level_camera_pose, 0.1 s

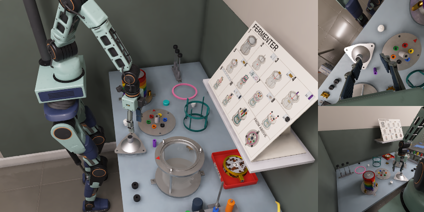R -114 952 943, 0 100 0, 40 0 92, 66. Base. Camera 1065, 0 67 75, 100 0 0
R471738486500600500540500592066 B500500500

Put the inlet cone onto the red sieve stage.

R466738476499600500548500588066
